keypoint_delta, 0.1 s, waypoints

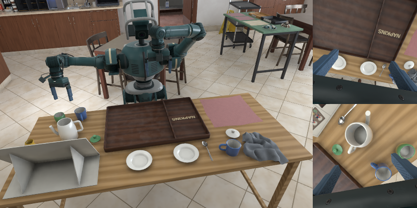R -560 625 1020, 5 98 -21, -91 13 38, 110. L -5 487 1034, 0 100 0, 99 0 16, 110. Base. Camera 863, -2 56 83, 100 4 0

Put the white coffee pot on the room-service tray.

R498512488496501497498499501 L500501500 B501500500
